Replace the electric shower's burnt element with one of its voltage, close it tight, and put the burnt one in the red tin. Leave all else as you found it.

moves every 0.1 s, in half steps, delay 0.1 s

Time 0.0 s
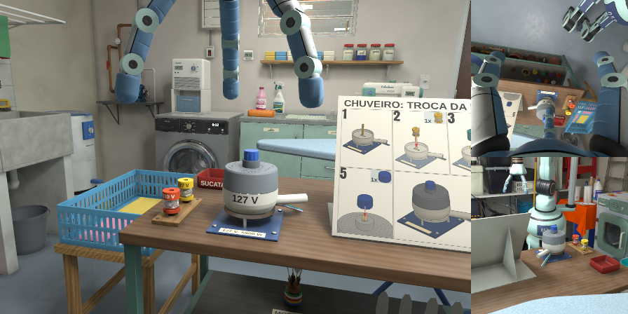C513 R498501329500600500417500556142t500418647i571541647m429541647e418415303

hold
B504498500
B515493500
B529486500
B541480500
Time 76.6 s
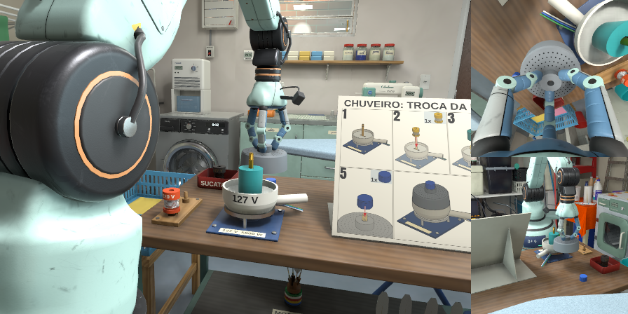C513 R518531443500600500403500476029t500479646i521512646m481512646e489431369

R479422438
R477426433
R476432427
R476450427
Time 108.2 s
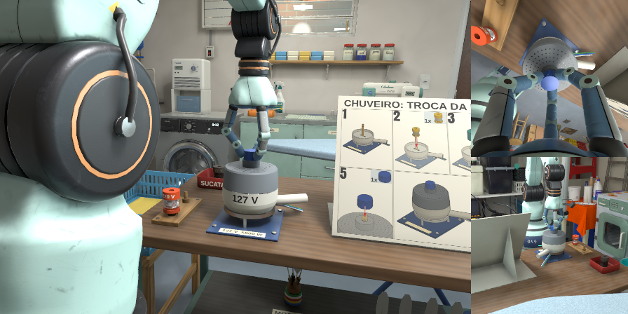C513 R509533416500600500598500479023t500481646i519505646m488514646e482420350

R499498502500520500500i465491478m523473478
R499498502500516500500
R499498502500516500500i465493479m522471479
R499498502500516500500i464494479m521470478
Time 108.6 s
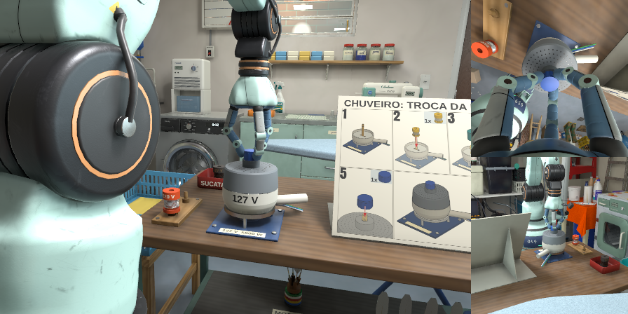C513 R509533416500600500594500466022t500481645i519504646m488515646e482420351

R500498500500516500500
R498498499500514500500i465495479m522469477
R496498498500514500500
R496498498500514500500
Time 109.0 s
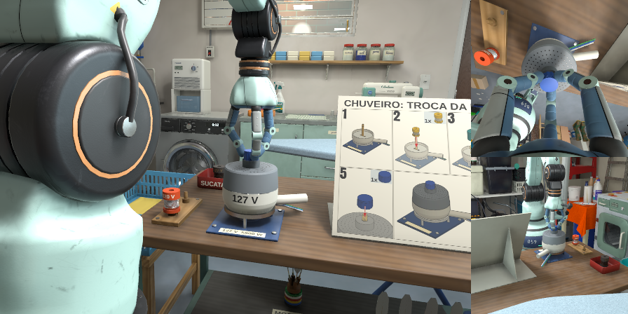C513 R510533417500600500590500456022t500481645i516507646m484513646e482420351

R497498496500516500500
R497498496500516500500
R496498498500516500500
R496498498500526500500i468494480m524470476
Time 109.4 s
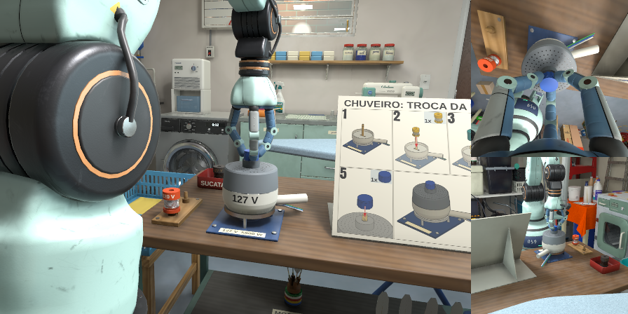C513 R510533417500600500584500446022t500481645i516507646m484513646e482420351

R497498496500536500500
R496498498500530500500
R496498498500520500500
R496498498502516501500t501523487i467495480m524469476
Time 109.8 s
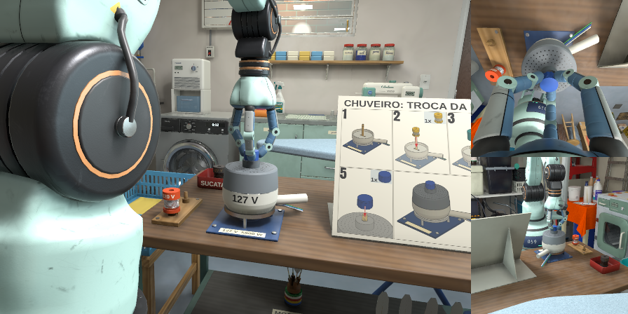C513 R510533417500600500572500430022t500481645i516507646m484513646e482420351

R496498498502516501500
R496498498500516500500
R498500499500500500500t501523487i467497481m523468476
hold
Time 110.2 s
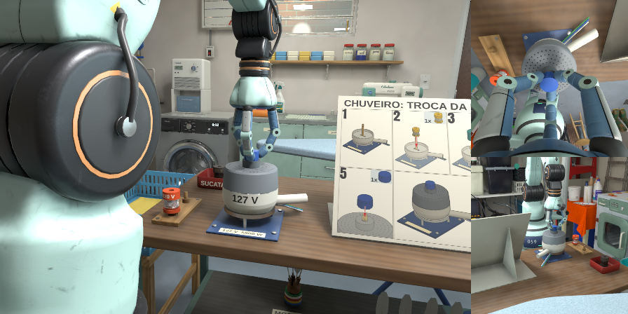C513 R510533417500600500567500426022t500481645i516507646m484513646e482420351

hold
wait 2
Rt501522488i469496482m524469476
R498500499500496500500t500511495i485496493m513483491
R498498499500488500500t500499500i500500501m500500501
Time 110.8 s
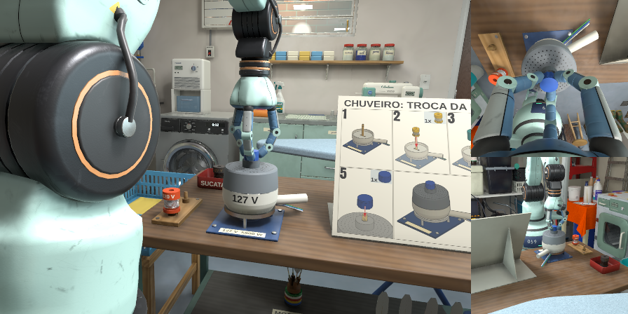C513 R510533417500600500570500428022t500481646i516507646m484513646e482420351

R498498499500486500500t500498500i502501500m498501500
R498494499500486500500t500496500i503503500m496502500
R500482500t500489500i511508499m489504499
R499464497t500477500i521515499m479509499
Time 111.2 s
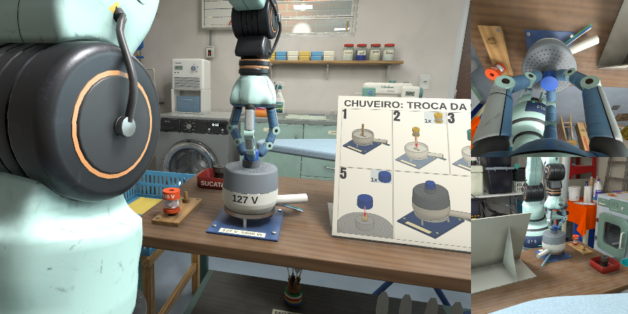C513 R510531417500600500576500435033t500475646i521510646m479515647e482420350

R496442491t500481501i519512500m483507500
R490426481t500489500i511507500
R481428460
R473436442m499500500
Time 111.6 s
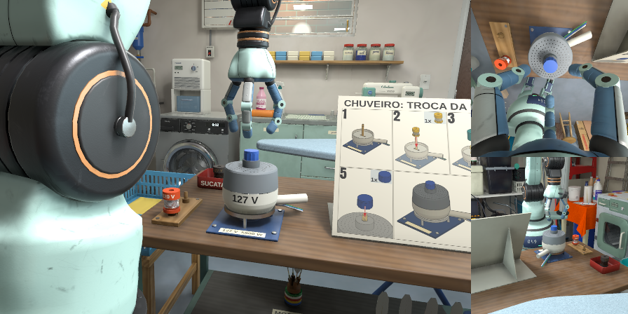C513 R507517412500600501576500435070t500457646i538521646m463522647e477416339

R467444432
R467458432
R474474447
R483484464
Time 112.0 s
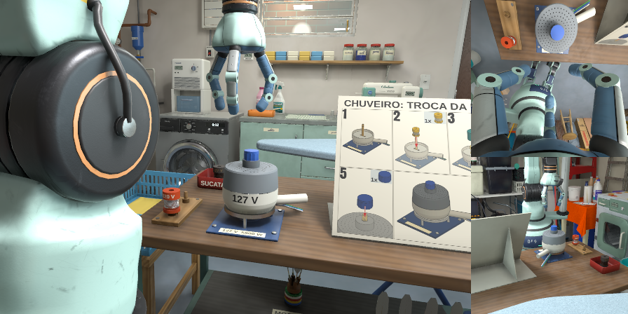C513 R501507398500600501576500435070t500457646i538521646m463522647e470414322

R493494483
R498498495
hold
hold
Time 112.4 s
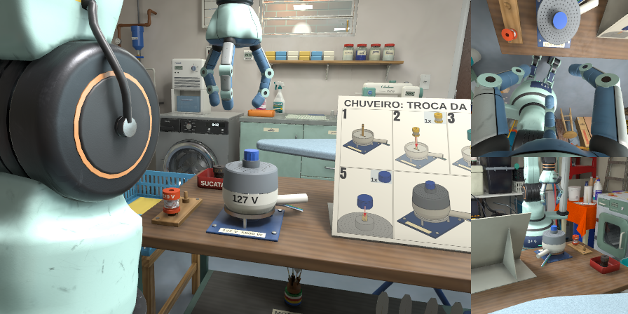C513 R500506396500600500576500435070t500457646i538521646m463522647e469414320

hold
hold
hold
hold
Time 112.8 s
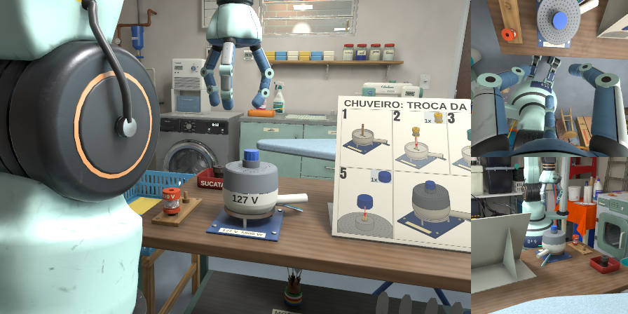C513 R500506396500600500576500435070t500457646i538521646m463522647e469414320

hold
hold
hold
hold
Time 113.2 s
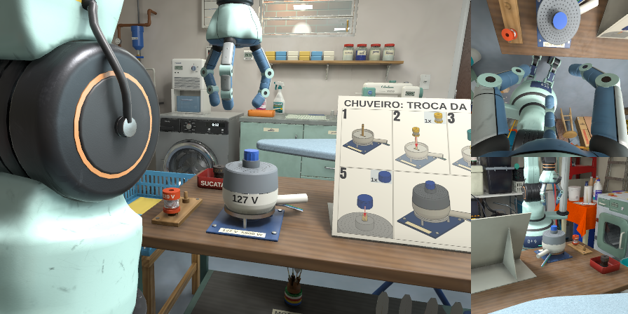C513 R500506396500600500576500435070t500457646i538521646m463522647e469414320

done
